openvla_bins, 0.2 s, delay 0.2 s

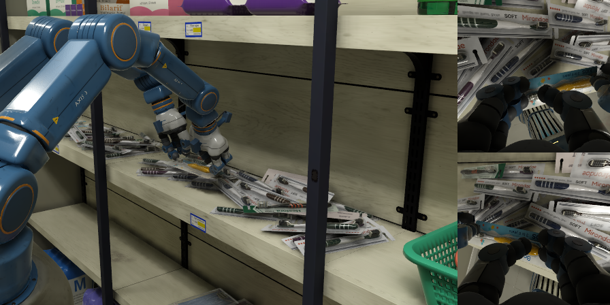R -44 19 1353, 11 68 73, 73 44 -52, 9, tips 0 -14 113, 15 15 115, -15 19 117. L -128 -6 1454, 38 91 15, 57 -10 -82, 11, tips 0 17 113, 15 -15 115, -15 -19 117. Camera 449, 0 -97 -24

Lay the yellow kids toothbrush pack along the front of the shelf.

120 145 132 128 130 128 14 128 128 128 128 128 128 128 128 128 121 145 133 126 128 129 19 128 128 128 128 128 128 128 128 128
